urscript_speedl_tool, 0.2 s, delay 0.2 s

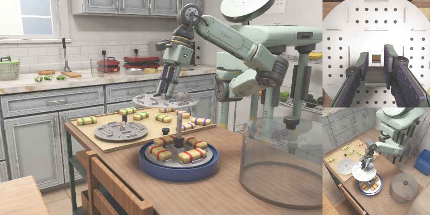R 20 187 915, -28 95 -17, -54 0 84, 24. Base. Camera 417, 0 26 97, 100 0 0

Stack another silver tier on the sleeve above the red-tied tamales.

speedl(in_tool([-0.037, -0.073, 0.078, 0.00, 0.00, 0.00]), a=5)
rq_move(226)
set_base([0.000, 0.000, 0.00])
